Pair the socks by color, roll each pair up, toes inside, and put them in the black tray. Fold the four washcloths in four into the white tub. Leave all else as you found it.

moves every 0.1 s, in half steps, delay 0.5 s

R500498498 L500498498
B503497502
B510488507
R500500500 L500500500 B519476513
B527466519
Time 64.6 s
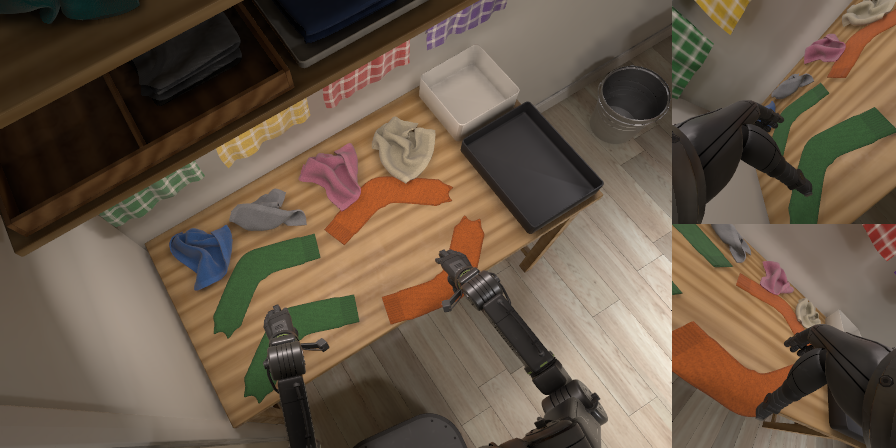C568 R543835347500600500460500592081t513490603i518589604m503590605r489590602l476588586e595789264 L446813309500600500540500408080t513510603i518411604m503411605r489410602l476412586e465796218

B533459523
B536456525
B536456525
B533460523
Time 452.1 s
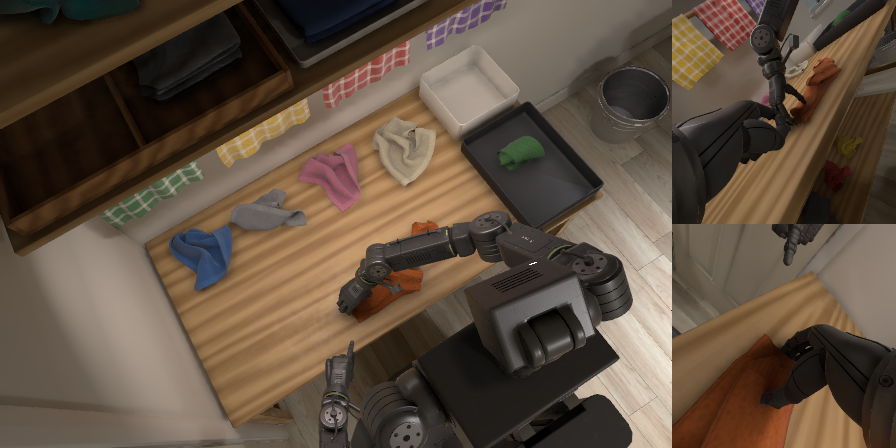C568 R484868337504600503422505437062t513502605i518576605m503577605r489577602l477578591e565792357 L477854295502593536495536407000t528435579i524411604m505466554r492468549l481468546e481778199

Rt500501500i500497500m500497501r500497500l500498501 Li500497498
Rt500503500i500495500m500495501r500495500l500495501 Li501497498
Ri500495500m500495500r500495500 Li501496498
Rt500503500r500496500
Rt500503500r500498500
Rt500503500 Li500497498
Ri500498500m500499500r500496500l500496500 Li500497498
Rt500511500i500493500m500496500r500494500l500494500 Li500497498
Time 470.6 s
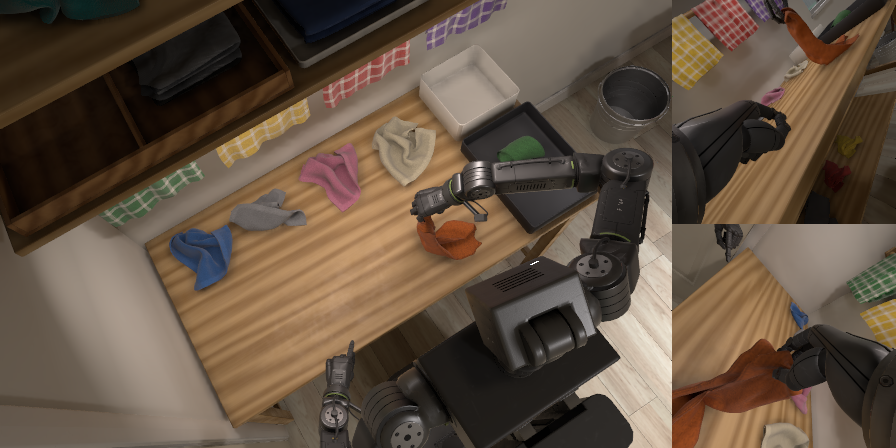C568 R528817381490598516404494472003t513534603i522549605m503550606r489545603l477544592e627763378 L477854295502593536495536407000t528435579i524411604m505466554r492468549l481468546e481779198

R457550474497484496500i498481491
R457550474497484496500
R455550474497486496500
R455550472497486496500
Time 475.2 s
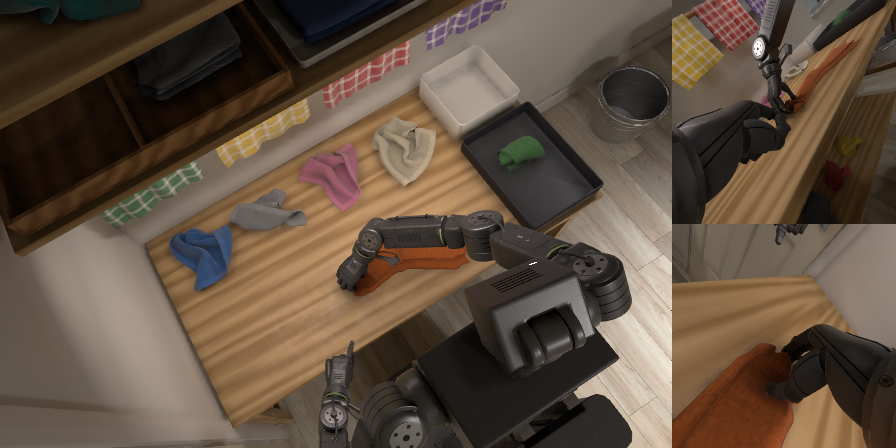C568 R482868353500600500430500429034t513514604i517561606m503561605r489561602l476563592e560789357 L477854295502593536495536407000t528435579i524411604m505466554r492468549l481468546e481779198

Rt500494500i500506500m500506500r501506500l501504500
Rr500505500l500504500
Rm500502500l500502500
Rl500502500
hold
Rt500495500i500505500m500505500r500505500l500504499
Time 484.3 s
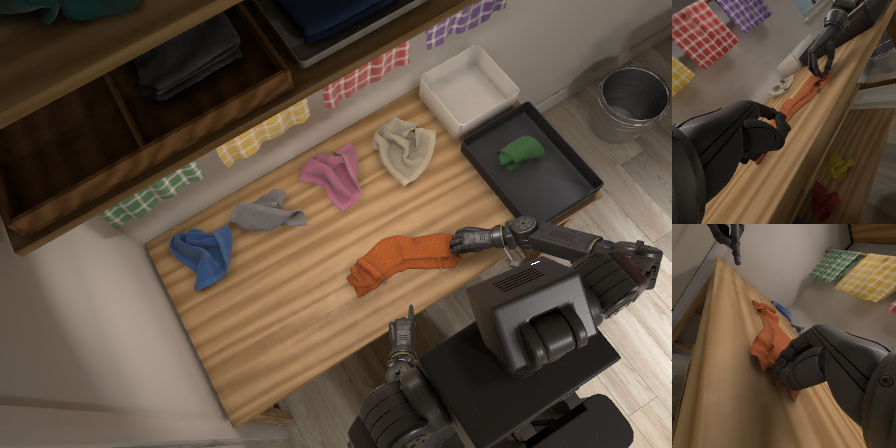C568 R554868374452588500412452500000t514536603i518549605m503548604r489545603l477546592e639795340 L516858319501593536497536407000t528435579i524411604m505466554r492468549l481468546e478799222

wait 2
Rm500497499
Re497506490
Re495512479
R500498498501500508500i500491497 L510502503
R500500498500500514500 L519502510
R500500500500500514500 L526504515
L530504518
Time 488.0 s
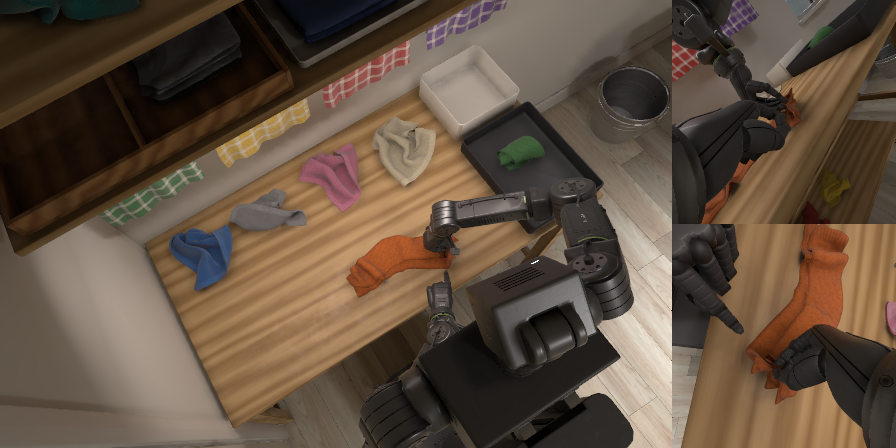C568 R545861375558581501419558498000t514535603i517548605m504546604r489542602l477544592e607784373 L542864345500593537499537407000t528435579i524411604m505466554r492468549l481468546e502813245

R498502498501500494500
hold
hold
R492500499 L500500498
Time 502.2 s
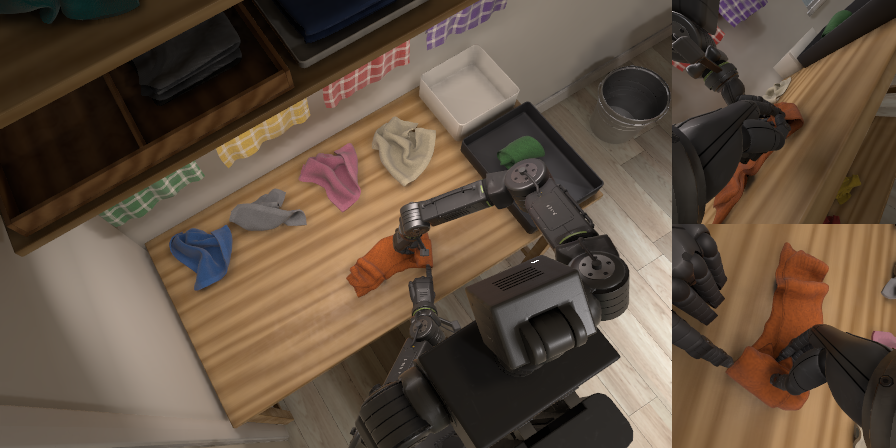C568 R524863375550587504414550494012t513527604i518552606m503552605r489551602l476553592e584774380 L530864348499593537503537407000t528435579i525408602m505466554r492468549l481468546e495812247

R494500497500500520500m500502500l500502500
R492500499500500518500t500496500i500504500m500504500r500504500l500504500 L498498502
R492500497500500516500t500498500i500502500m500502500r500502500l500502500 L495496507
R494502497500500514500t500495500i500505500m500505500r500505500l500504500 L490498515
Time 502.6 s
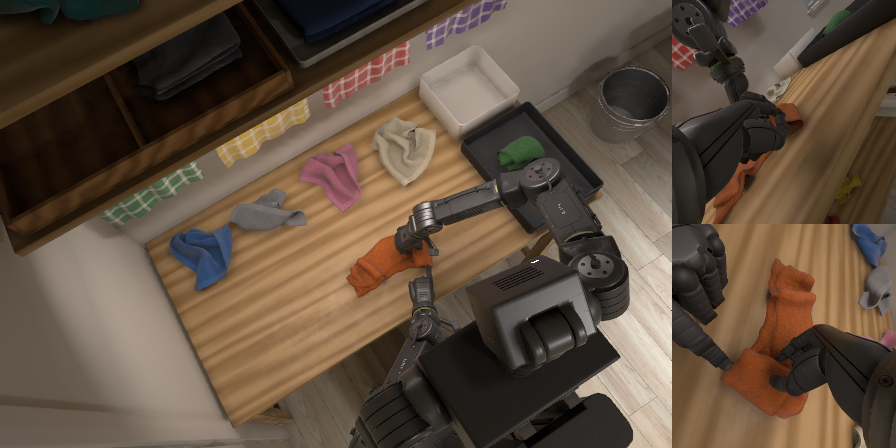C568 R523863375533594502406533494018t513524604i518554606m503554605r489555602l477557592e592775380 L530864348499593537503537407000t528435579i525408602m505466554r492468549l481468546e495812247

R494500497499500512500 L487502521
R494500499499500508500l500503500 L485508522
L487512521
L490520515
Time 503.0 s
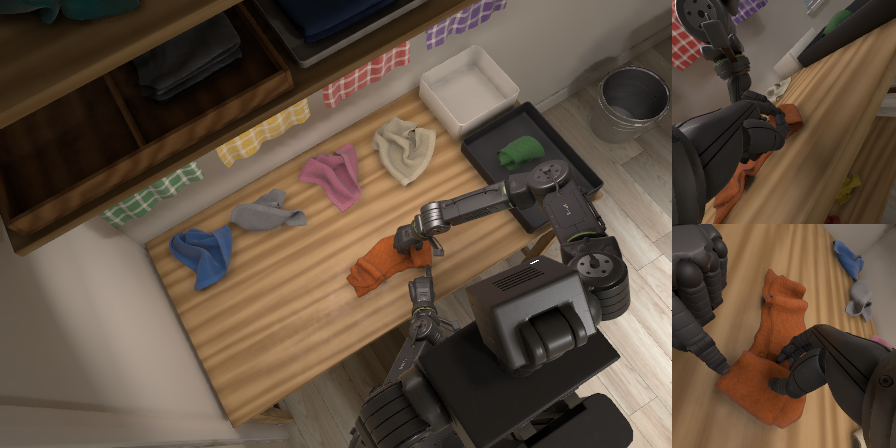C568 R521863375521598502403521493025t512521604i518558606m503558605r489559602l477560592e597776379 L529864348499593537503537407000t528435579i525408602m505466554r492468549l481468546e495812247

L491524511
L493526507
L498524504
L500518502
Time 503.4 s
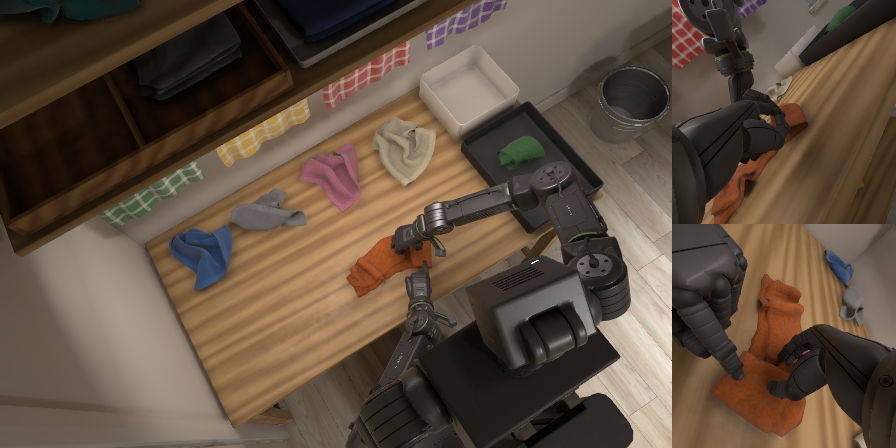C568 R520864375515599501401515493033t512517604i518562606m503562605r489563602l477564592e599777379 L527865352499593537503537407000t528435579i525408602m505466554r492468549l481468546e494812250

L500514500
L498508498
hold
hold
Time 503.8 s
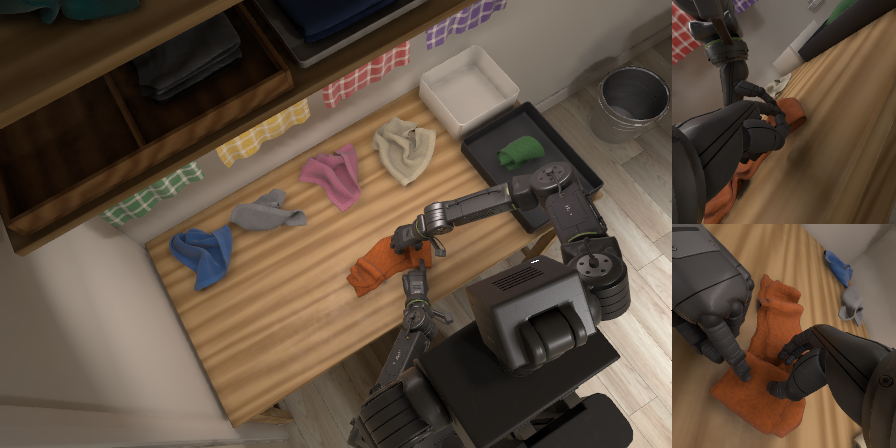C568 R520864375515599501401515493033t512517604i518562606m503562605r489563602l477564592e599777379 L526869354499593537503537407000t528435579i525408602m505466554r492468549l481468546e495813252

L500500498
hold
hold
hold
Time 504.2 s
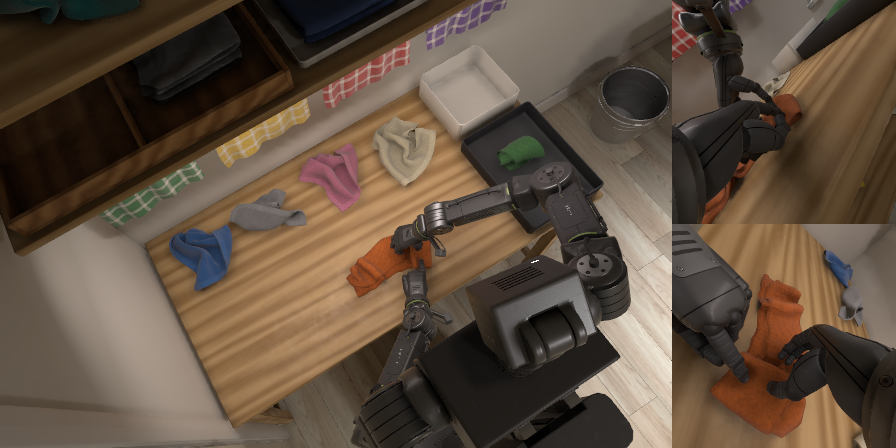C568 R520864375515599501401515493033t512517604i518562606m503562605r489563602l477564592e599777379 L526872355499593537503537407000t528435579i525408602m505466554r492468549l481468546e496813253

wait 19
R502490496500500504500t500499500
R504480497499500510500t500494500i500506500m500506500r500506500l500505500
R508470497500498514500t500490500i500509500m500509500r500509500l500509500
R512464499500498518500m500508500l500508500
R518462498500498520500
R524462499497498522500
R531466498497498522500
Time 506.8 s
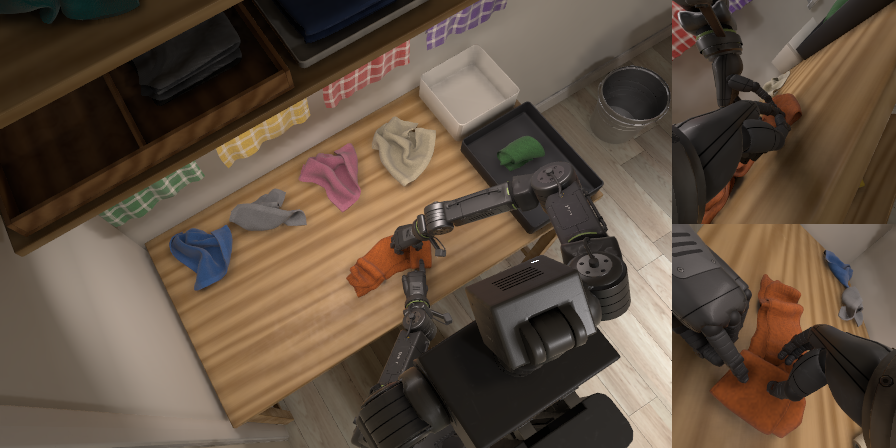C568 R520864375514599501401514493033t512516604i518562606m503562605r489563602l477564592e599777379 L526872355499593537503537407000t528435579i525408602m505466554r492468549l481468546e497813253

R534474498497496522500
R539488497500498520500e544476499
R539504497500498520500e532478502
R531520496497498522500e509482507
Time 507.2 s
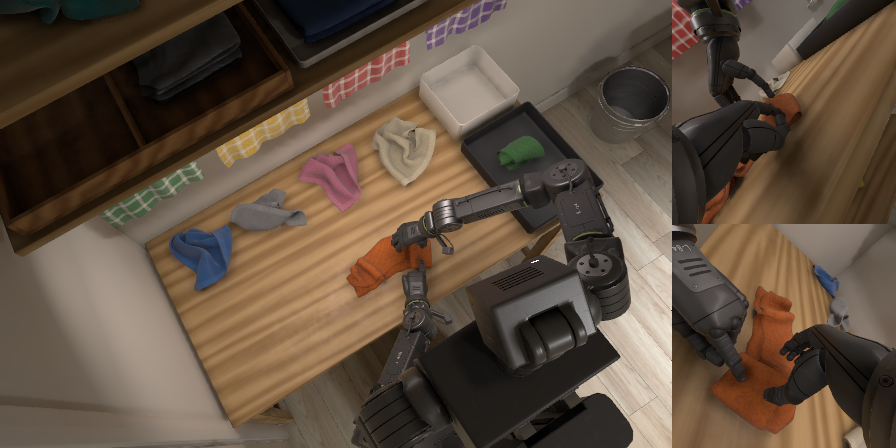C568 R522858375504600501400504492051t512507604i518571606m503571605r489571602l477574592e606775379 L526872355499593537503537407000t528435579i525408602m505466554r492468549l481468546e497813253

R519534496497496522500e484484512
R510540499500498520500e464486518
R504542499500498520500e454494516
R502538500e459504509
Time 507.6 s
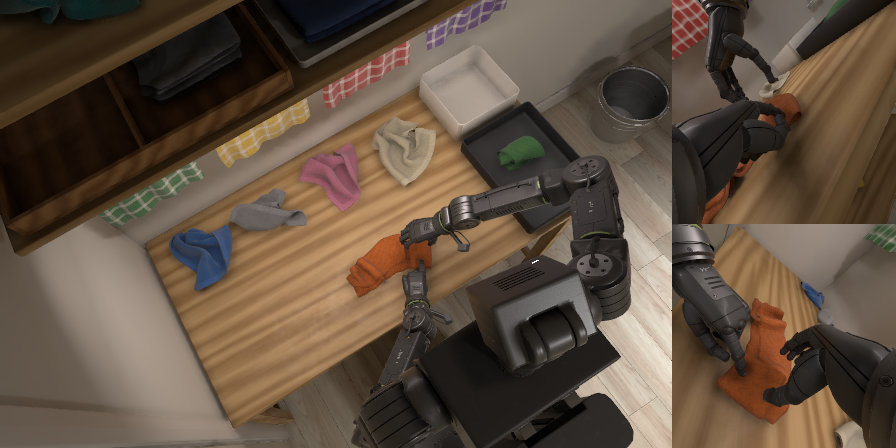C568 R527853375491600499401491491052t512507604i518571606m503572605r489572602l477574592e616771379 L526872355499593537503537407000t528435579i525408602m505466554r492468549l481468546e497813253

R498534498499498508500e468512502
R499528496500498502500e476514497
R499522496e482514498
R498512498e490508499
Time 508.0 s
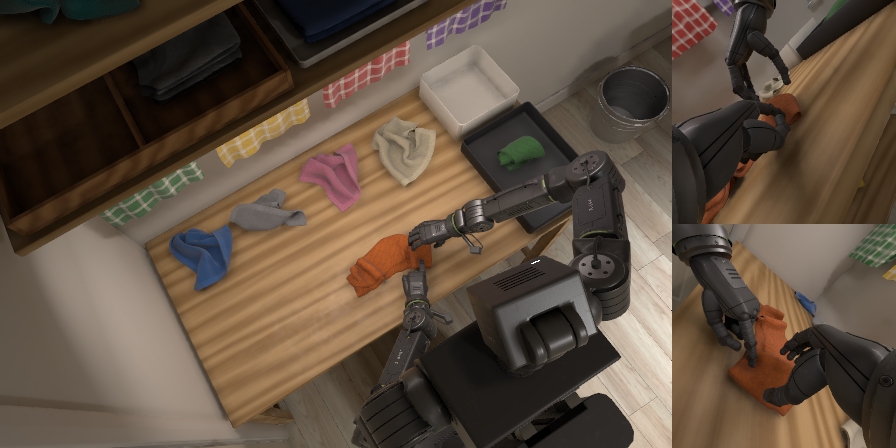C568 R531858374478598497403478489052t512507604i518571606m503572605r489572602l477574592e615769381 L526872355499593537503537407000t528435579i525408602m505466554r492468549l481468546e496813253

Re494504499
hold
hold
hold
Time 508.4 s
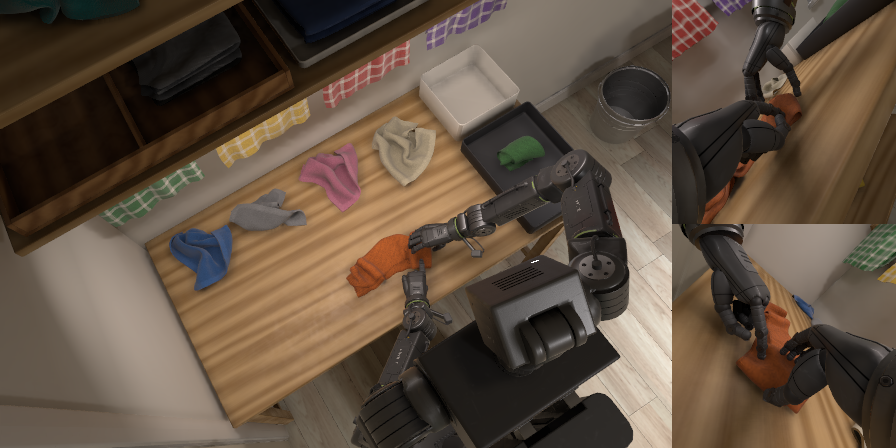C568 R531865375472596497405472488052t512507604i518571606m503572605r489572602l477574592e609770382 L526872355499593537503537407000t528435579i525408602m505466554r492468549l481468546e496813253

R498500498501500494500t500503500i500498500m500498500r500498500l500498500
R496502498501500490500t501505500i500499500m500499500r500495500l500494500
R492502497501500494500t500503500m500498500r500498500l500499500
R492500497500500500500t500505500i500496500m500495500r500496500l500497500
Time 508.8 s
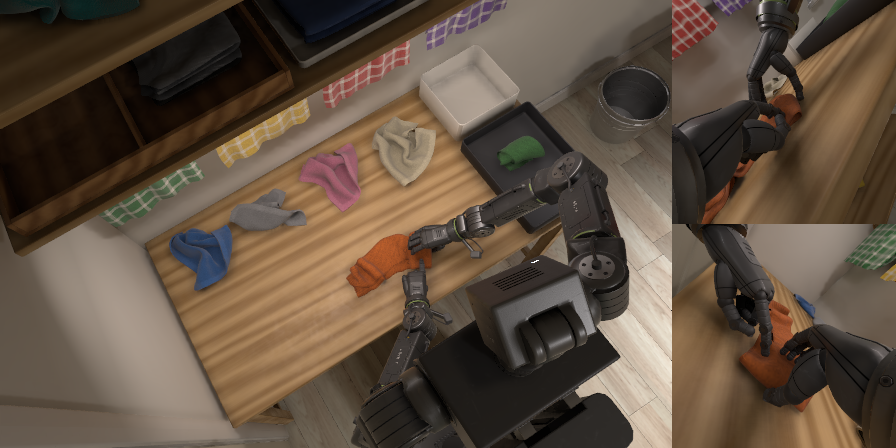C568 R530866375472596497405472488052t512507604i518571606m503572605r489572602l477574592e608771381 L526872355499593537503537407000t528435579i525408602m505466554r492468549l481468546e496813253

R494500497500500504500
R494500497499500506500t500504500i500496500m500495500r500495500l500496500
R494500497499500508500t501500500i500499500m500499500r500495500l500496500
R494498497499500508500t500506499i500496499m500498499r500495500l500495500
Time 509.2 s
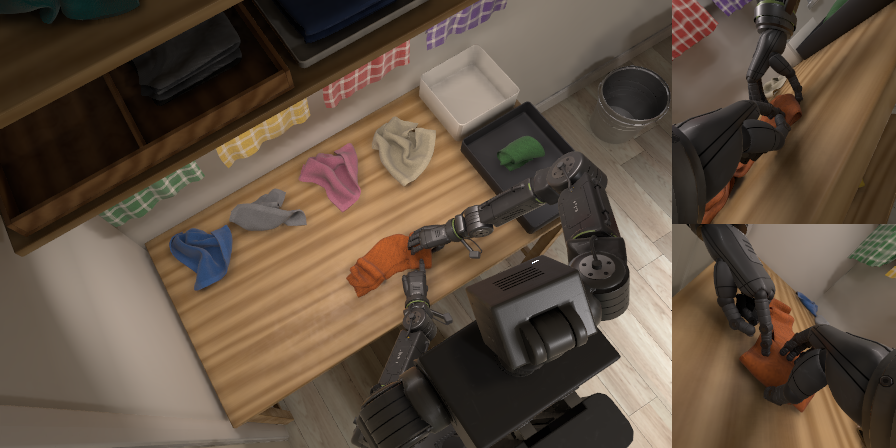C568 R530867375476597497404476488048t513510604i518570606m503571605r489569602l477569592e607771381 L526872355499593537503537407000t528435579i525408602m505466554r492468549l481468546e497813253

R496500498501500510500t501512498i500493499m500497499r500496500l500495500
R494500497501500510500t501515497i500492499m500496499
R495500495499500512500t501512498i500493499m500495500r500497500l500497500
R495500495499500512500t500509499i500494499m500495500r500496500l500497500
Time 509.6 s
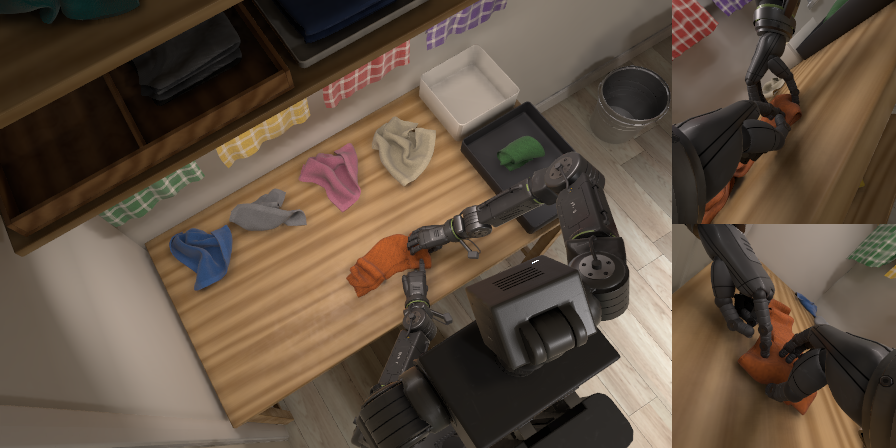C568 R529867375473596497404473488039t513514604i518566606m503565605r489565602l477567592e606771381 L526872355499593537503537407000t528435579i525408602m505466554r492468549l481468546e497813253

R496500498498500514500t500506499i500495499m500495500r500495500l500496500
R496500498500500516500t500506499i500495500m500495500r500495500l500495500
R496500498500500520500i500495499r500496500
R494500497497502522500t500506498i500495499m500496499r500496500l501496500 Li500500499
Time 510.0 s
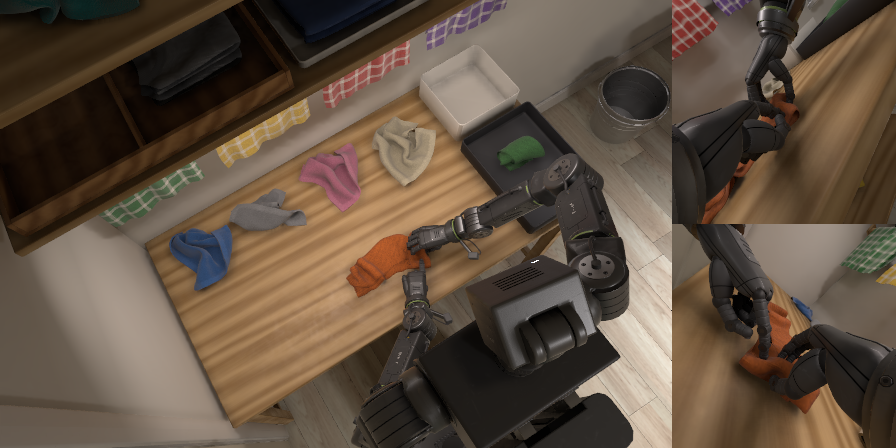C568 R528867375468595496406468488022t514525602i518559605m503562604r489560602l476561592e606772381 L526872355499593537503537407000t528435579i525408602m505466554r492468549l481468546e497813253

R494500497497500524500t500507498i500495499m500496499r500496500l501497500
R494500497497500524500 L500498498
Rl500498500 L500490498
R496500498t501507498i499495499m500497499r501498499 L499478496
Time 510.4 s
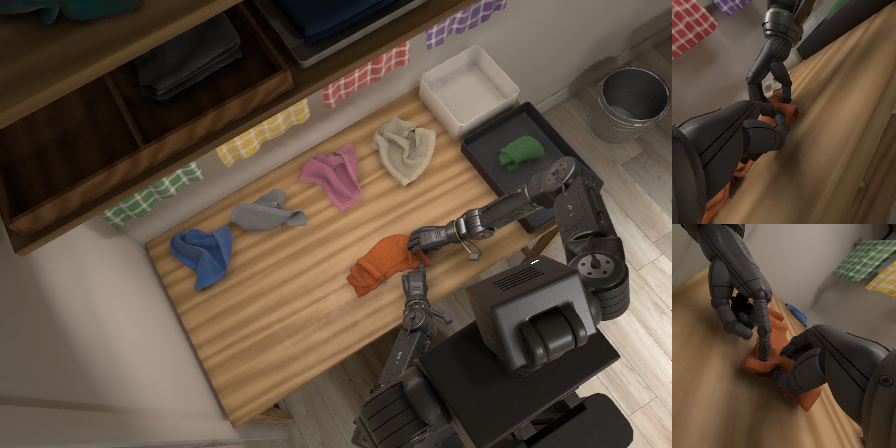C568 R527867374460591495409459489012t513531602i518554604m503556605r489555603l476556592e605774380 L526872355499593537503537407000t528435579i524408602m505466554r492468549l481468546e497813253

R494498497l500498500 L499466488
R494494497m500497500r500498499e506504497 L498462480
R494494497t500507498i500494499r500498500 L500466470i500500501
R496494498i500494498m500497499r500498500l500499500 L500474466e481494473
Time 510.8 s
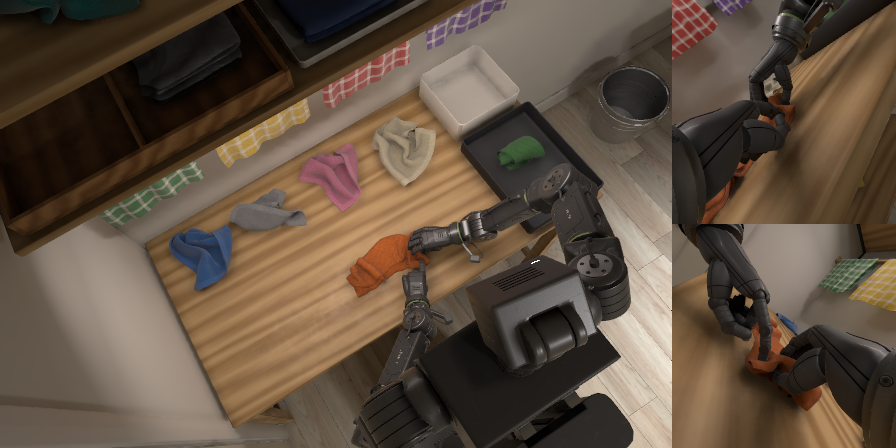C568 R526867374447585494416447490008t513532602i518552604m503554604r489551603l477553592e604778378 L526872355499593537503537407000t528435579i524408601m505466554r492468549l481468546e497813253

Rt500508498i500493498m500496499r500497500l500499500 L502482468e485494476
R498498498l500498500 L501490474
Rt500509497 L500494484
Ri500493498m500496499r500498500
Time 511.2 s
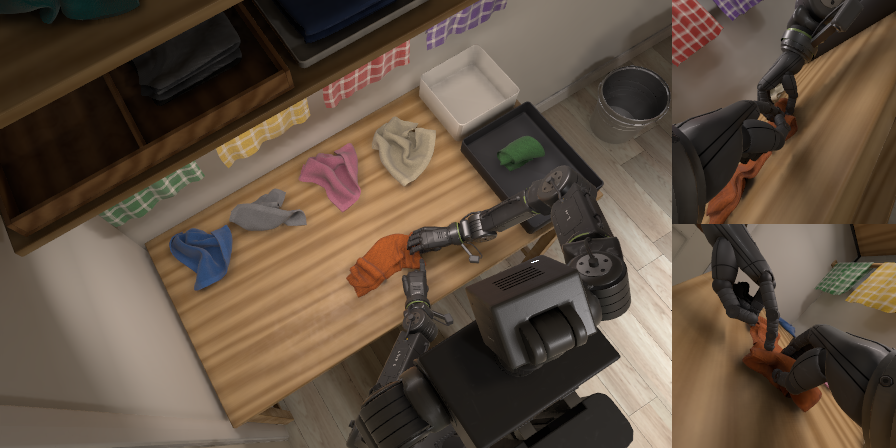C568 R525867374446584493417446490007t514532602i517552605m503553605r489550602l477551592e604779377 L526866353499593537503537407000t528435579i524408601m505466554r492468549l481468546e494813251

hold
Rr500498499l500499500
Rt500510497i499492498
R500498498r500498499
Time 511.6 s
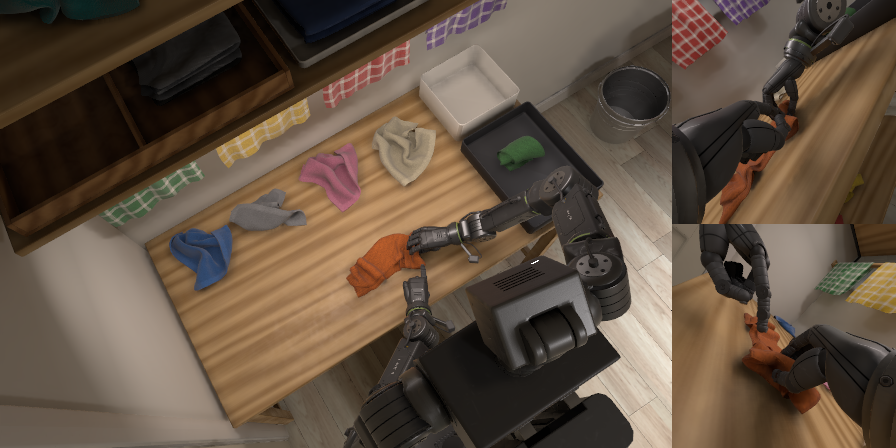C568 R524866374446584493417446490006t514532603i518551605m503551605r489549603l477549592e605779377 L526863348499593537503537407000t528435579i524408602m505466554r492468549l481468546e492812246

R498494498503500494500m501496498
R496490498504498484500t500511496i500491497m501495498r501497500l500499500
R494484499505498474500
R492480499506496467500
R492478497509496461500 L498500498500498500500
R491478495509494459500r500498499 L495500495
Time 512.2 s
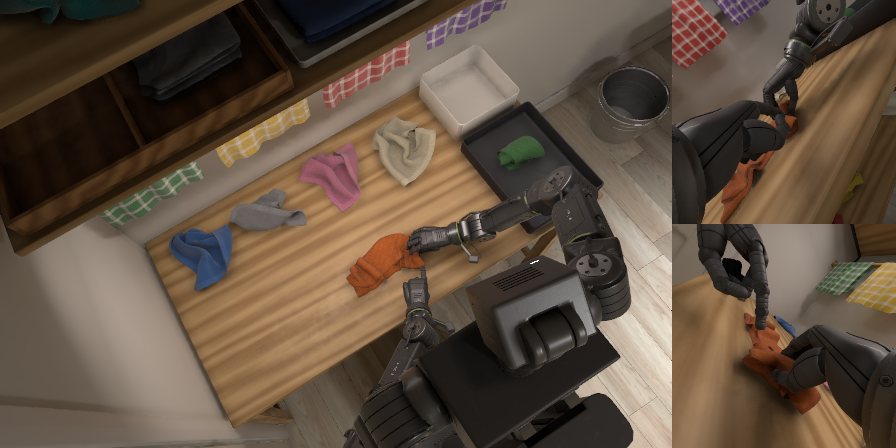C568 R524866374446584494417446490006t514532603i517551605m503551605r489548602l477548592e605779377 L526863347499593537503537407000t528435579i524408602m505466554r492468549l481468546e491811245

R489478495509494459500 L491498493500496500500
R487480494507494459500m500496499 L487498492502494500500
R487480494507494459500 L485498492502492500500
R485482494509494459500l500499500e482502502 L485498494500492500500
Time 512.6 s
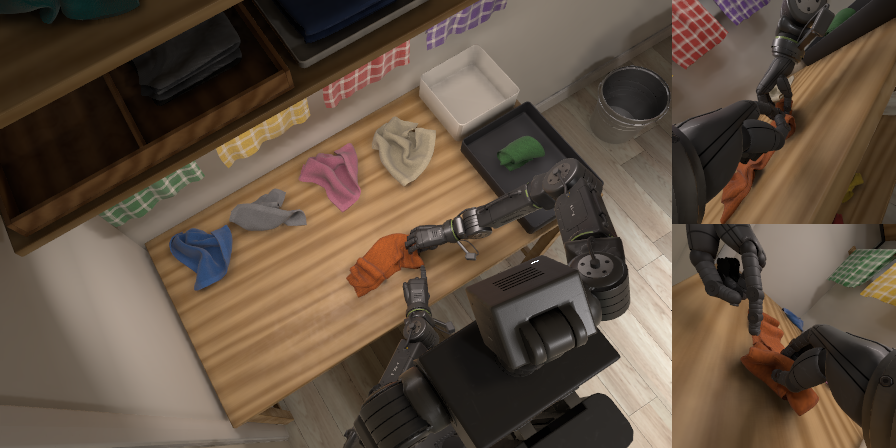C568 R524864374460592496409460487006t514532603i517551605m504550605r490546603l477547592e606775379 L526863347499593537503537407000t528435579i524408602m505466554r492468549l481468546e491811245

R483484494509496461500e467500504 L487498492500492500500
R480486496509496459500e451496508 L487498492500492500500
R478488495509496459500t500512495e434484512 L487498492500492500500
R476490495509494459500e426486509 L485498494500492500500
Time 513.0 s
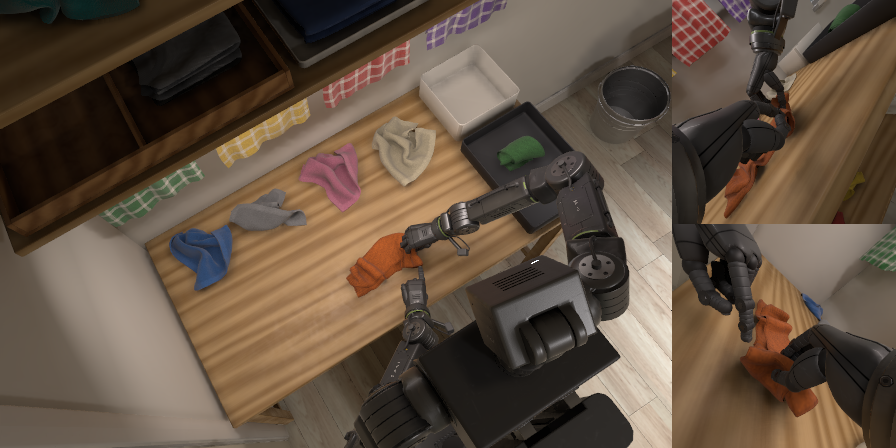C568 R523861374484599500403484482005t514532604i517550605m504549605r489546602l477547592e606771382 L524863346498593537505537407000t528435579i524408602m505466554r492468549l481468546e492811244

R477492493509494459500e419486504 L485498492500494500500
R476496495509496459500 L485498492500494500500
R476498495509496459500 L487498492500492500500
R477502493509496459500 L487498492500492500500
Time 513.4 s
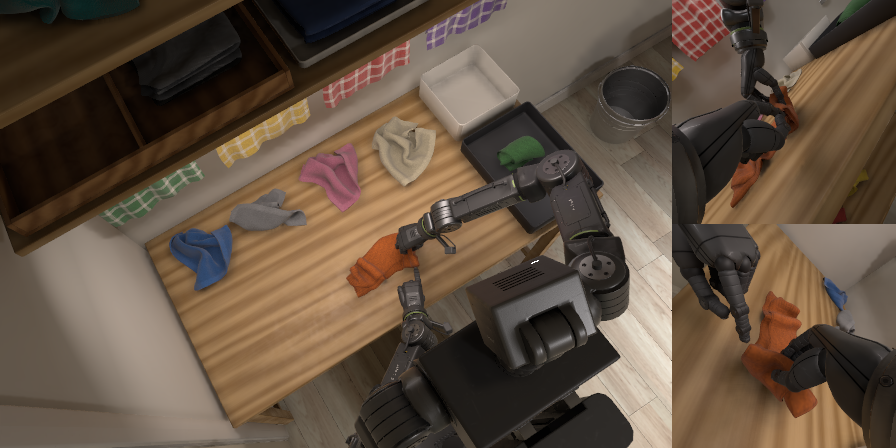C568 R520858373508599506403509479005t514532604i517550605m503549605r489545602l477546592e601771382 L522863345496593537510537408000t528435579i524408602m505466554r492468549l481468546e493811243

R479504493509494459500 L489498495500492500500
R479508493509494461500 L489498495502494502500
R481510494509494461500 L491500495
R483514494509496461500 L495500495500496500500
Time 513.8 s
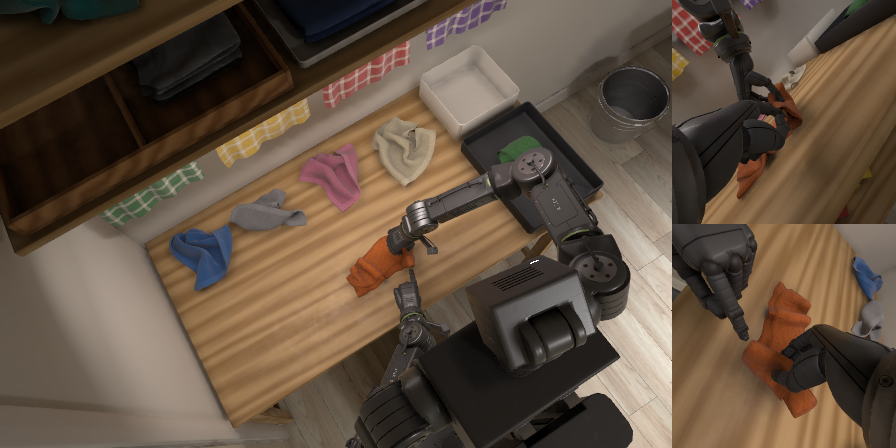C568 R517858373532594512409534478005t514532603i517550605m503549605r490545602l477546592e588768383 L519863344495593537514537408000t528435579i524408602m505466554r492468549l481468546e493811241

R487514494509496463500
R489514495508496465500 L500498498500498500500
R492512497507496473500
R496510498505496478500
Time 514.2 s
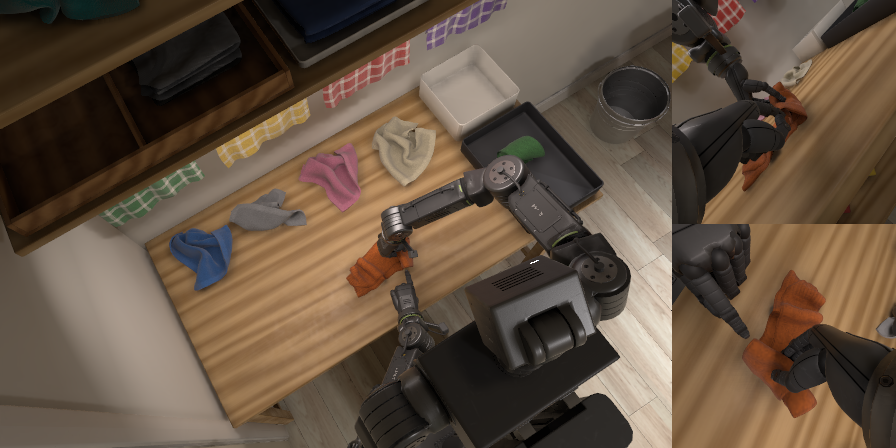C568 R514858373551584517419554478005t514532603i517550605m504549605r490545602l477546592e572768379 L517863344493593536517537409000t528435579i524408602m505466554r492468549l481468546e494811240

hold
R500500498
hold
hold
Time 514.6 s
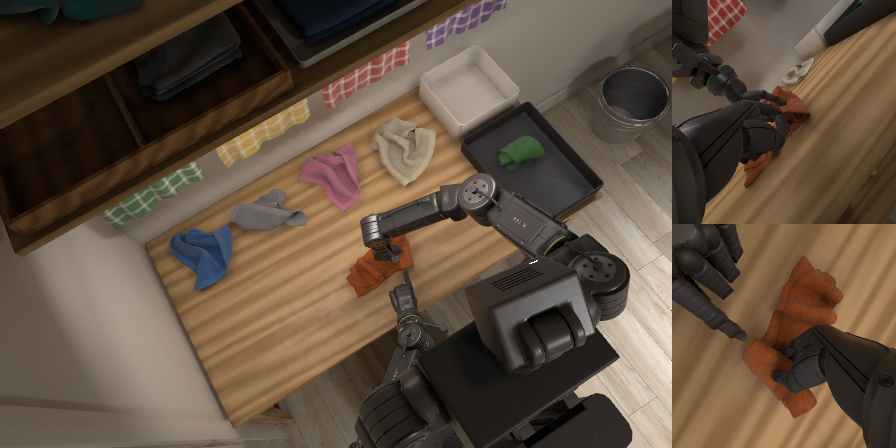C568 R512860372568569523434572479005t514532603i517550605m504549605r490545602l477546592e558772371 L516863343493593536519537409000t528435579i524408602m505466554r492468549l481468546e494810239

hold
hold
hold
R502500498
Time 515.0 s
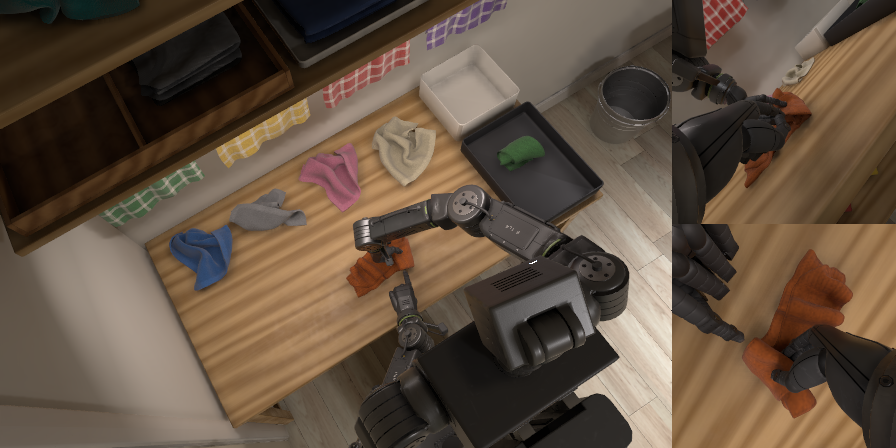C568 R511861372574562526442579479005t514532603i517550605m504549605r490545602l477546592e553774365 L516863343492593537519537409000t528435579i524408602m505466554r492468549l481468546e494810239

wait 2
R498500498
R493500495e493510489
R489500495e492514483
R489500495500500502500t500512496e496514487
R493500495496500514500t499508497i500494498m500498499r500501500l500502500
R496498498493500527500t499501500i500499500m500501500r500504500l500505500
R502496500489500537500t498496500i500502500m500503500r500507500l500506500
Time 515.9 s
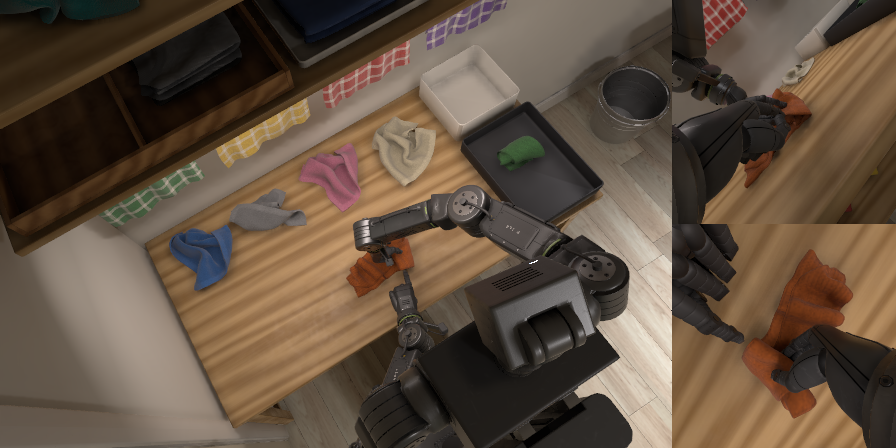C568 R511862372574562526441578480005t514532603i517550605m504549605r490545602l477546592e553774365 L516863343492593537519537409000t528435579i524408602m505466554r492468549l481468546e494810239

R504496500487500541500t498495501i500502500m500503500r500506500l500505500
R502496498485500542500t498495501i500502500m500502500l500505500
R500496498485502542500t499495500i500503500m500503500r500503500l500505500
R496496498487502539500r500503500
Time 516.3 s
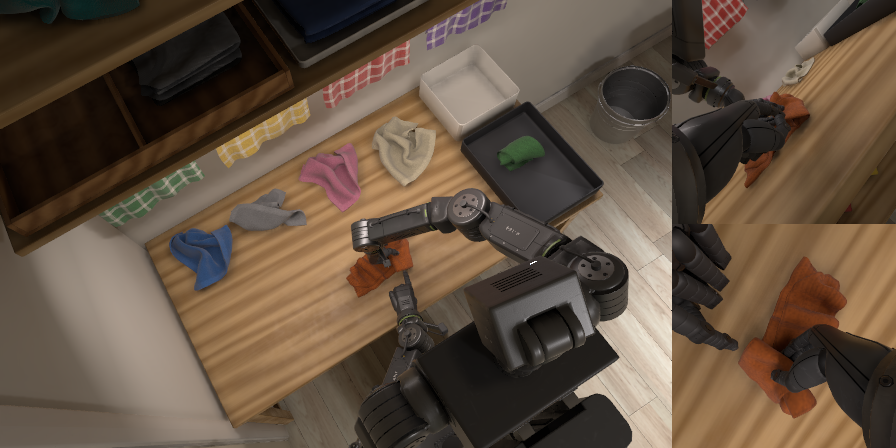C568 R509862371571565525438576479005t514531604i518550605m503549605r489546602l477547592e553776364 L516863343492593537519537409000t528435579i524408602m505466554r492468549l481468546e494811239

R497498496490500533500t500499500
R495500495490500529500t500498500i500503500m500503500r500503500l500503500
R494500497493500525500t500498500i500503500m500503500r500503500l500503500
R494500497493500521500t500496500i500504500m500504500r500504500l500505500
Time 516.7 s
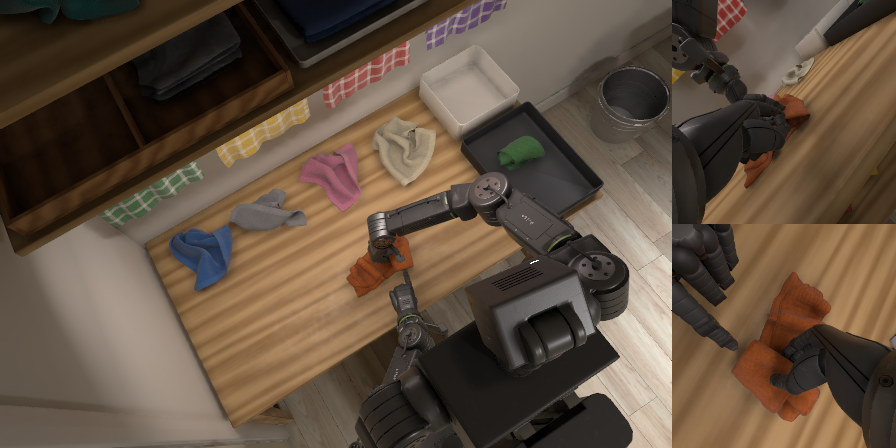C568 R508862371553582519422557473014t512526605i518553605m503552605r489553602l477554592e564775372 L516863343492593537519537409000t528435579i524408602m505466554r492468549l481468546e494811239

R494500497494500517500t500498500i500502500r500502500l500503500 L500500500
R493500495494500515500t500496500i500504500m500504500r500504500l500504500 L498498504
R495500495496500514500t500498500i500502500m500502500r500502500l500502500 L495496509
R493500495496500514500t500495500i500505500m500505500r500505500l500505500 L492498517
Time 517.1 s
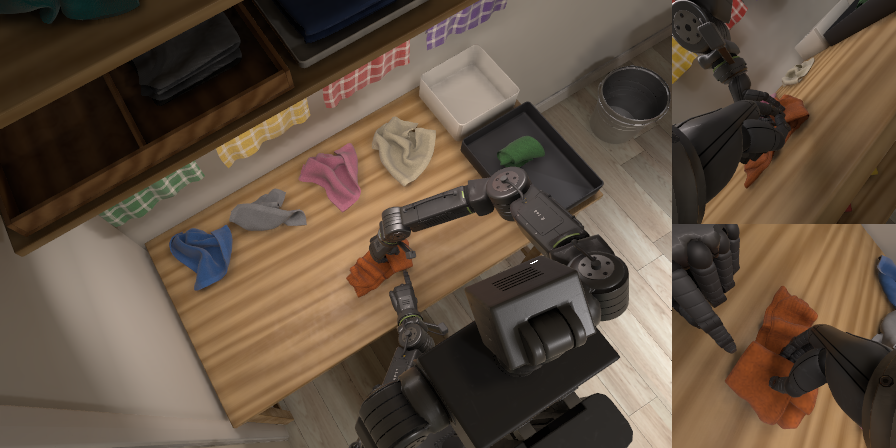C568 R507862370538592513413540470019t512523605i518555605m503555605r489556602l477557592e574776376 L516863343492593537519537409000t528435579i524408602m505466554r492468549l481468546e494811239

R493500495497500512500 L489502523
L487508527
L489514525
L492520519
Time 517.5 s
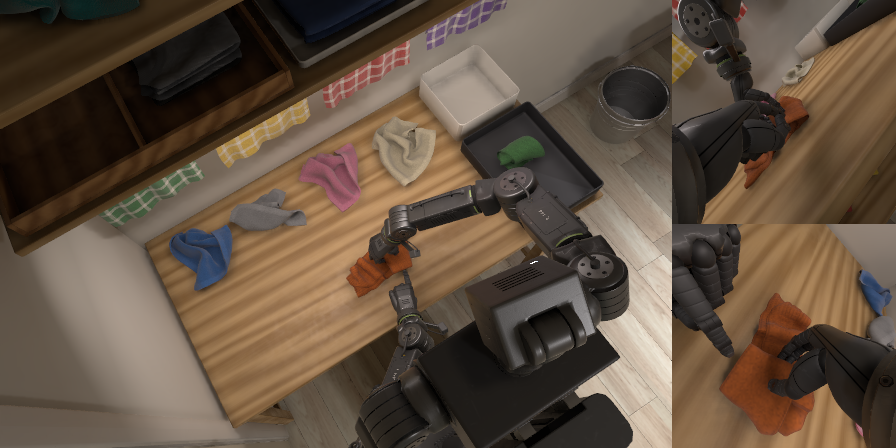C568 R505863370527596509409528469027t512520604i518559605m503559605r489560602l477562592e578778376 L516863343492593537519537409000t528435579i524408602m505466554r492468549l481468546e494811239

L492524515
L495524509
L497524506
L500520502
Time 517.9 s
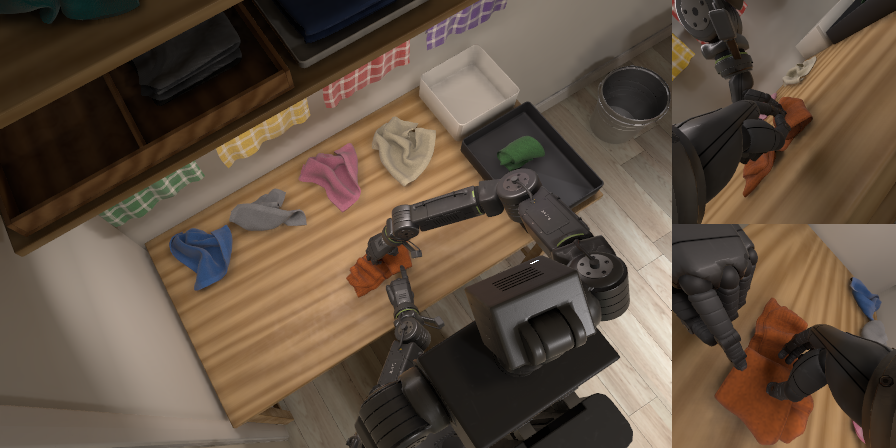C568 R504863369520598507408521468037t512515604i518564605m503564605r489564602l476566592e580779376 L514863348492593536519537409000t528435579i524408602m505466554r492468549l481468546e493811243

L500516502e499502510
L500510500
hold
L500500498
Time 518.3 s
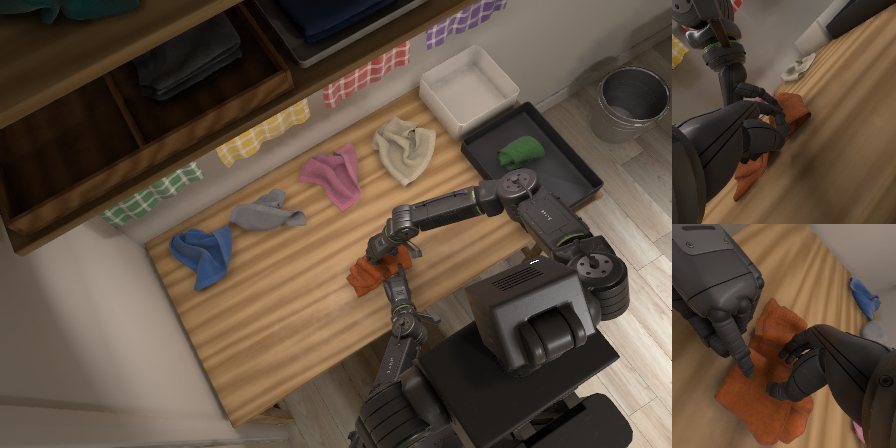C568 R504863369520598507408521468037t512515604i518564605m503564605r489565602l476566592e580779376 L512868351492593536519537409000t528435579i524408602m505466554r492468549l481468546e494812246

hold
hold
hold
R502490500500500504500t501497500i500502500m500502500r500502500l500502500
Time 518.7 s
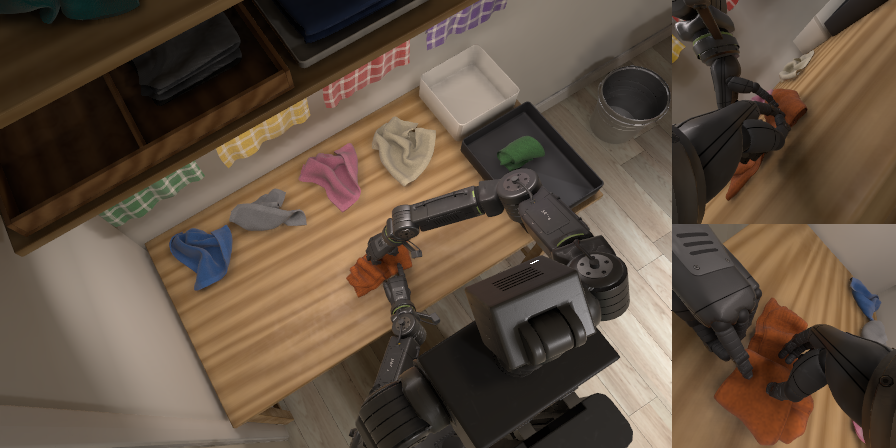C568 R504863369520598507408521468037t512515604i518564605m503564605r489565602l476566592e580779376 L512870351492593537519537409000t528435579i524408602m505466554r492468549l481468546e495812247

R504480500497498510500t501492500i500508500m500508500r500508500l500508500e517488510
R508468503494496515500t500487500i500513500m500513500r500513500l501510499
R514460504492494519500t500488500i500512500m500512500r500512500l501508498
R521456507491494521500l500506498
R527458509491494523500
R533464514491494523500
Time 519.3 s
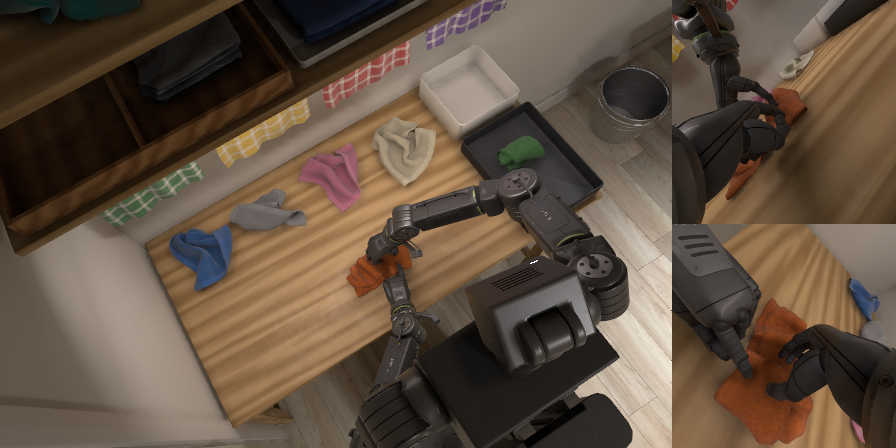C568 R504862369519598507407520468040t513513604i518565605m503566605r489566602l476568592e581779376 L512870351492593537519537409000t528435579i524408602m505466554r492468549l481468546e495812247

R536474517491494523500
R540488519491494523500
R540504517491494523500
R533522514491494523500
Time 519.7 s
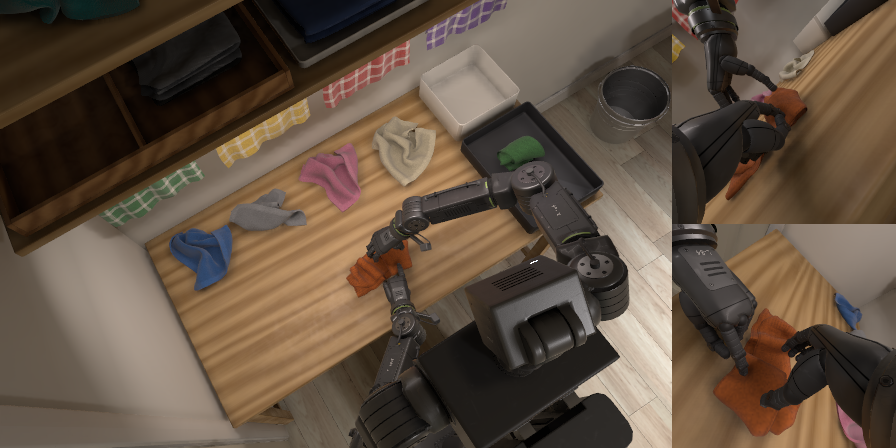C568 R506856370507600503407508464066t513500605i518579605m503579605r489579603l477578590e588776379 L512870351492593537519537409000t528435579i524408602m505466554r492468549l481468546e495812247

R521534511491494523500
R511544505491496523500
R506546501491496521500
R502546498494496515500
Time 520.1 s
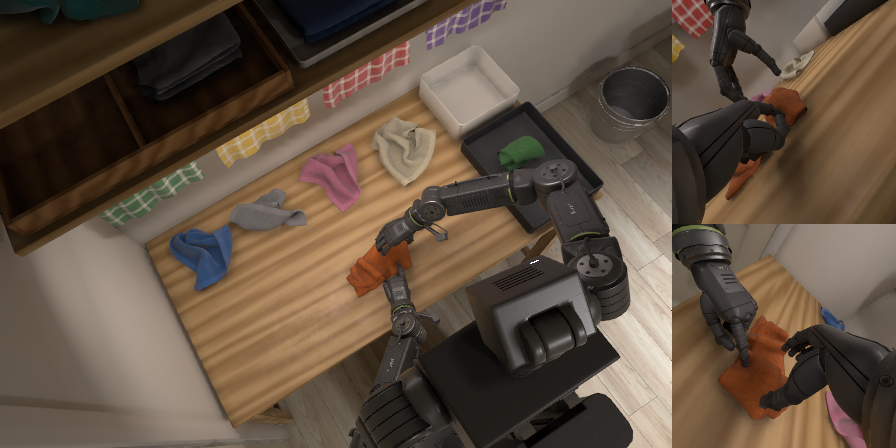C568 R511852373493600497408493461067t513500604i518579605m503579605r489579602l476580590e599776380 L512870351492593536519537409000t528435579i524408602m505466554r492468549l481468546e495812247

R500540496499498510500
R499532496
R499524496
R498514498
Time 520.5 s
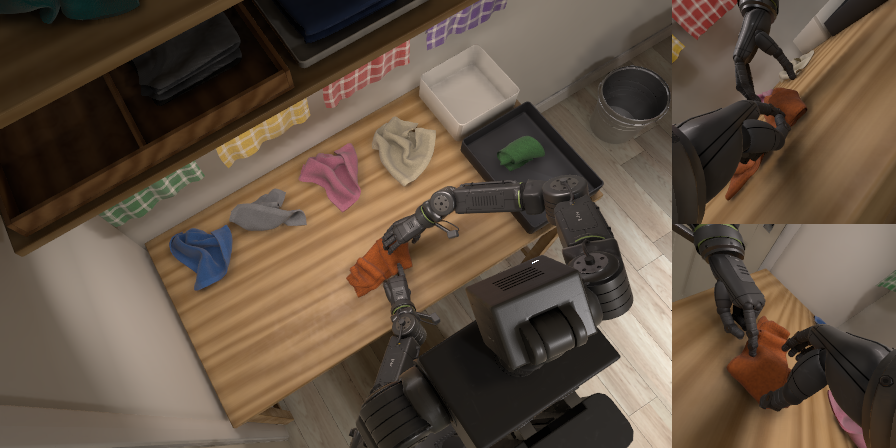C568 R515858375480598490412478459067t513500604i518579605m503579605r489579602l476580590e605783374 L512870351492593536519537409000t528435579i524408602m505466554r492468549l481468546e495812247

hold
hold
hold
hold
